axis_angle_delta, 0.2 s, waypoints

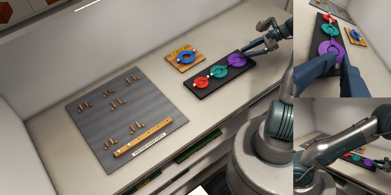R 459 -333 60, 48 73 -48, 88 -42 23, 16. Base. Camera -142 602 1074, 54 -30 -78, -60 -79 -11

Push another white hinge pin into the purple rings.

position: 0.0 0.3 1.4
base: 0.0 0.0 0.0
